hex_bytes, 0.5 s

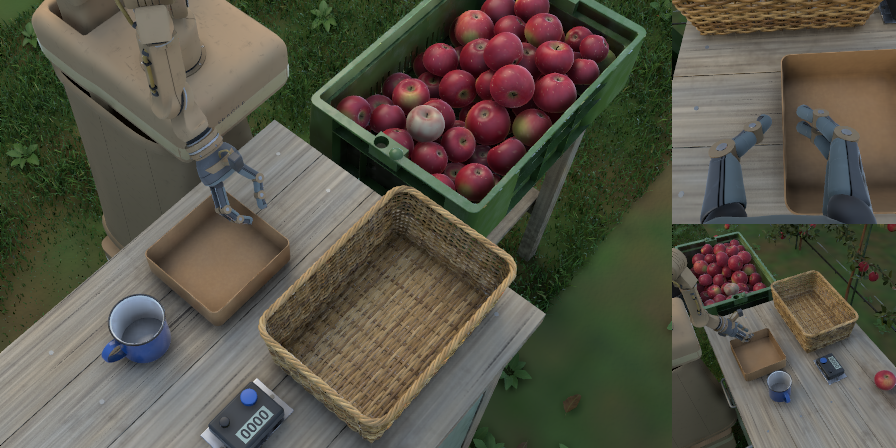R -134 1213 784, 53 71 -46, -66 0 -75, 25, tips 0 -20 122, 10 19 123, -10 19 123. Camera 1436, 1 85 53, 100 -1 0

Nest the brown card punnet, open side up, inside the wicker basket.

7557FF8A8800800800ED180084A8008007BA8018007C8800
